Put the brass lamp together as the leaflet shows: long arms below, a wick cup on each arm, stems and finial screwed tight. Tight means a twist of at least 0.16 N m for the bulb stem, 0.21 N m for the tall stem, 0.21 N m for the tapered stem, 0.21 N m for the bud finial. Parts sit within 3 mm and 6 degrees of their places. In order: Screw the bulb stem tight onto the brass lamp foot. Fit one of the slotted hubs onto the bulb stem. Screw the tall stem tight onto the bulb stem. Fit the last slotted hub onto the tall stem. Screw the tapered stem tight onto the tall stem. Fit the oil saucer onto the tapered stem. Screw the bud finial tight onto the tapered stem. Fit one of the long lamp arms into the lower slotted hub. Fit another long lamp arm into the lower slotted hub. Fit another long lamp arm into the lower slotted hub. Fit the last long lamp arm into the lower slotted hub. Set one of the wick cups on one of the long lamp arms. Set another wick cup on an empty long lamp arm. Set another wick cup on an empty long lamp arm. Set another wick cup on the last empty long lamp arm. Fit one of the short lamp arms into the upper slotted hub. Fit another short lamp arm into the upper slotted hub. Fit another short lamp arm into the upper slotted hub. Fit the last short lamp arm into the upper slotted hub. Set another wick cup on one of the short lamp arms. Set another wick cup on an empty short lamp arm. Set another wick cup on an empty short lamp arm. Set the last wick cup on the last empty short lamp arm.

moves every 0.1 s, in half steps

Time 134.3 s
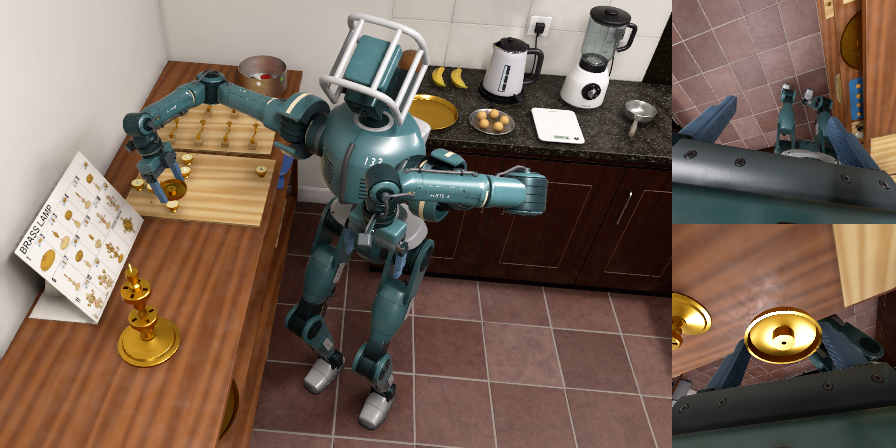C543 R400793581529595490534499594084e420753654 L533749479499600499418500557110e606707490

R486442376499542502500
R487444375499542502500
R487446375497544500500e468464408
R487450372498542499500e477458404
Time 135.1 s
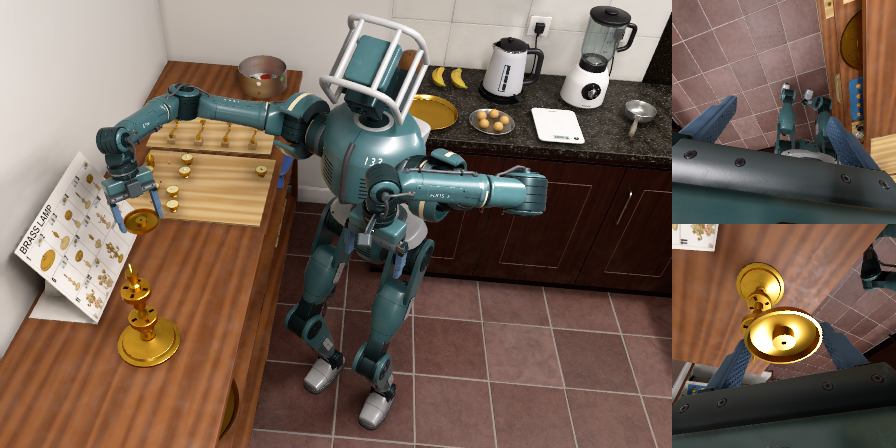C543 R395773525518595475581500558084e409739611 L533749479499600499418500557110e606707490

R488486370499530502500
R488496380499526502500
R492510411499520502500
R494520447499512502500
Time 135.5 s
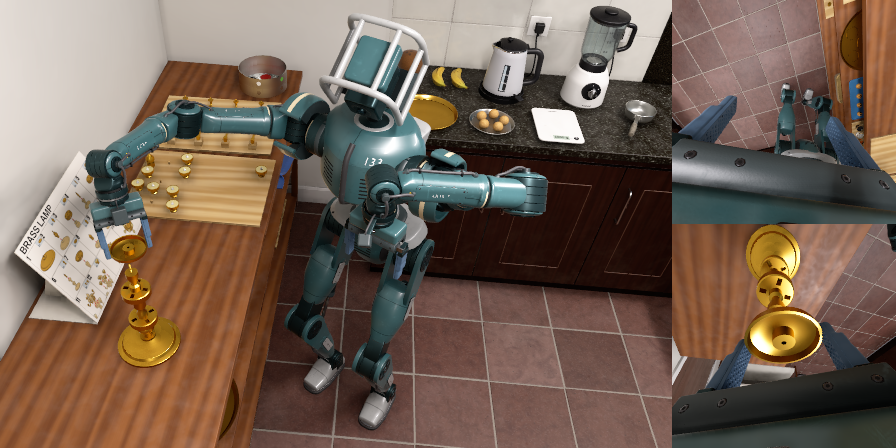C543 R393773502514595472590500543084e414736587 L533749479499600499418500557110e606707490

R493516477
hold
hold
hold
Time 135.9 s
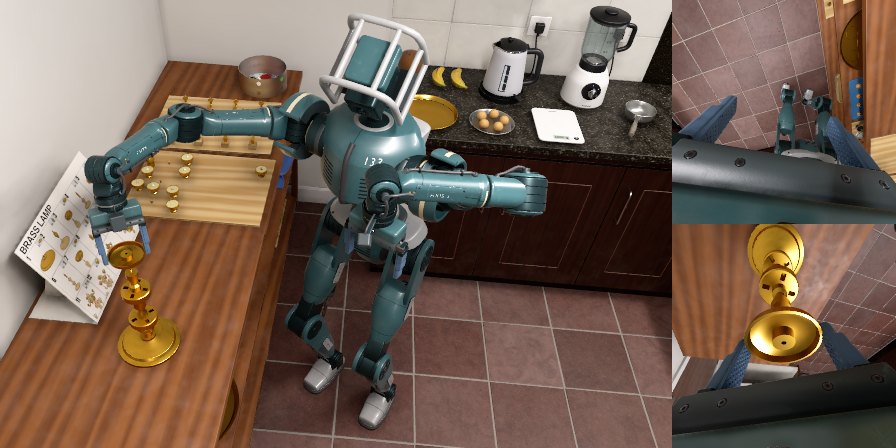C543 R393774501513595471591500543084e415737584 L533749479499600499418500557110e606707490

R500508500
R500516500
R500518503
R500514503
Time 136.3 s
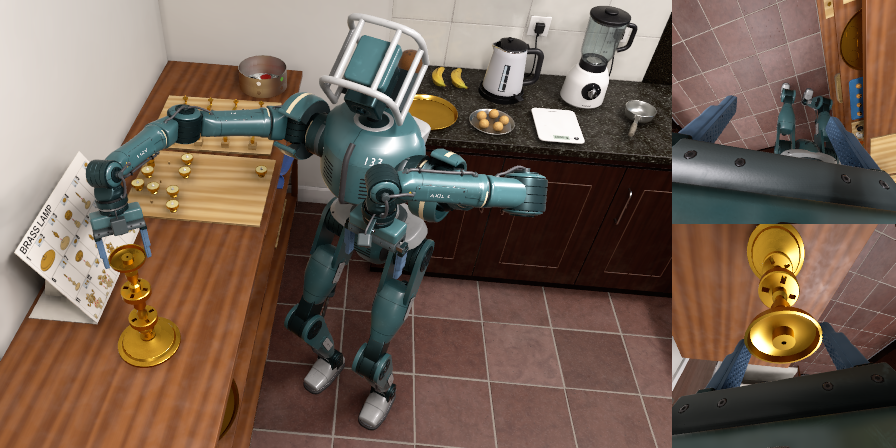C543 R393777501513595471590500543084e415738584 L533749479499600499418500557110e606707490

R499512502
R500512500
R500508500
hold
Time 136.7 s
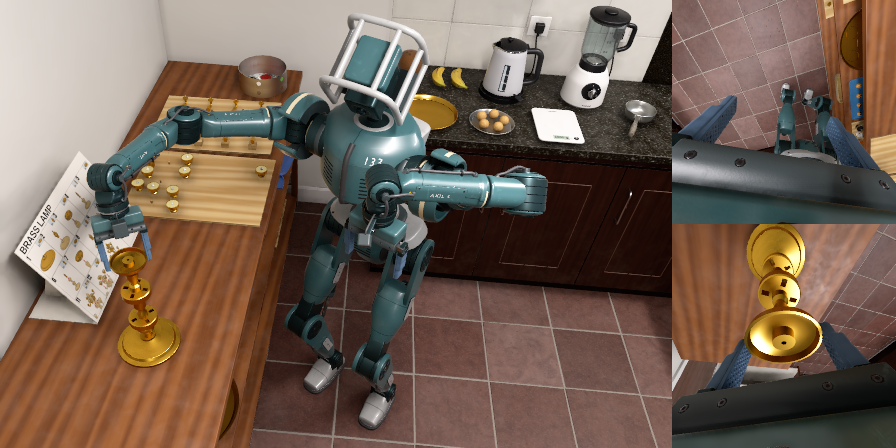C543 R392780501513595471590500543084e414739585 L533749479499600499418500557110e606707490

hold
R500514500
R500528500
R500530500
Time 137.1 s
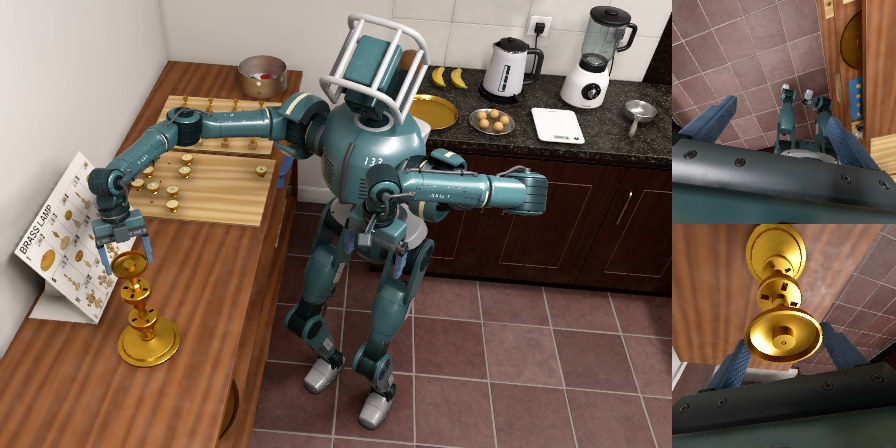C543 R392784501513595472590500543084e414741585 L533749479499600499418500557110e606707490

R500520500
R502512501
R500504500500500500514
hold
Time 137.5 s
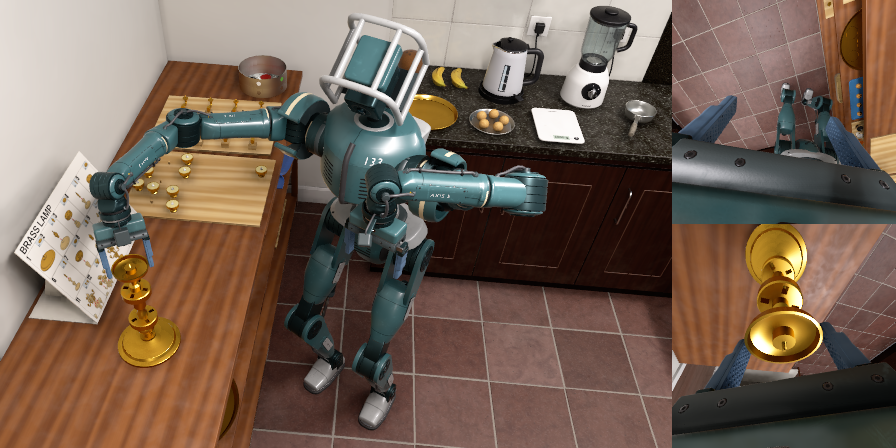C543 R392786501513595471590501543090e414742586 L533749479499600499418500557110e606707490

hold
hold
R500496503
R499480504500498500500
